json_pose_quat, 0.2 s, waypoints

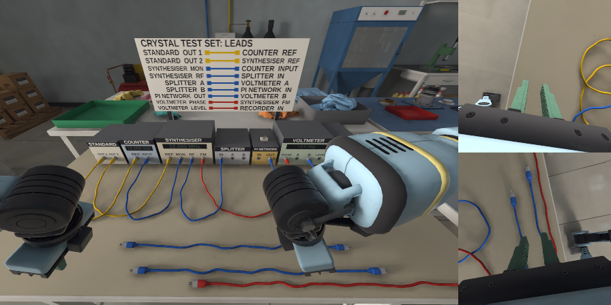R 370 -175 69, 0 -42 -91, -100 0 0, 24. L 368 342 70, 0 42 -91, 100 -1 -1, 24. Base. Head 0 37. Camera 225 1 445, 80 0 -60, 0 -100 0
{"right": {"position": [0.370, -0.175, 0.069], "rotation": [0.149, 0.692, -0.690, 0.152], "gripper": 0.024}, "left": {"position": [0.368, 0.342, 0.070], "rotation": [0.153, -0.694, -0.688, -0.150], "gripper": 0.024}, "base": [0.000, 0.000, 0.000], "head": [-0.001, 0.640]}

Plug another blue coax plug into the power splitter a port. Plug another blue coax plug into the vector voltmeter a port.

{"right": {"position": [0.371, -0.176, 0.069], "rotation": [0.149, 0.692, -0.690, 0.151]}, "left": {"position": [0.368, 0.342, 0.071]}, "base": [-0.001, -0.030, 0.000], "head": [0.000, 0.642]}
